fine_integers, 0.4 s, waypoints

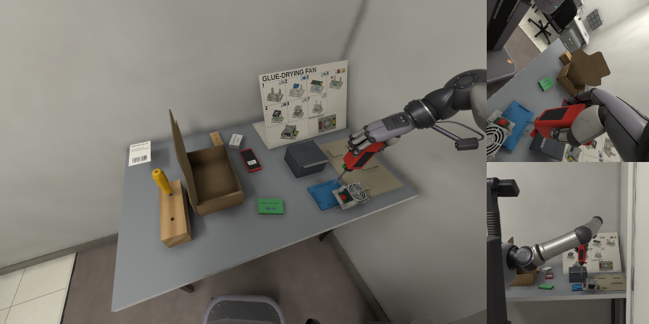R 471 -301 239, 18 1 -98, -10 100 -1, 36, tips 13 14 105, 18 63 105, 4 63 106, -10 63 101. Base. Head 2 50. Camera 128 0 587, 65 3 -76, 4 -100 0
47131,-30084,23929,-1431,29578,-48,3648,1265,1373,10458,1837,6277,10535,358,6286,10552,-1029,6252,10107,0,0,0,406,8648

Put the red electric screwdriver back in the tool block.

46886,-29718,24594,-1418,29582,94,2203,1380,4199,9652,1774,4786,10212,332,5360,10264,-1019,5737,9997,-3,-1,-5,400,8648
